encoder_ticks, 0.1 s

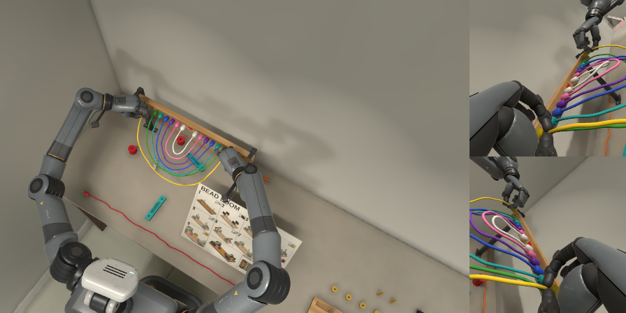R joints 137 58 -134 94 -135 -16 -104, 643 -26 285, 44 35 -83, 42 74 53, 0, tips 17 37 108, 24 52 109, 6 45 63, -14 43 57. L joints 49 69 -28 59 -46 70 107, 664 326 284, 33 -41 -85, -41 75 -52, 0, tips 17 -36 108, 24 -49 108, 6 -45 64, -14 -42 56. Torso joints 551. Base. Camera 93 -249 1465, 43 14 -89, 43 -90 7
3608,2703,522,3122,512,1868,869,0,17,37,108,24,52,109,6,45,63,-14,43,57,2609,2829,1731,2717,1524,2842,3262,0,17,-36,108,24,-49,108,6,-45,64,-14,-42,56,551,0,0,2048

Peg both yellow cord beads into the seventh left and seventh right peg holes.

3616,2692,505,3119,508,1864,884,0,19,45,104,24,45,105,6,45,63,-13,42,57,2623,2821,1718,2695,1519,2862,3252,0,19,-50,100,23,-37,99,6,-45,64,-13,-42,57,551,0,0,2048
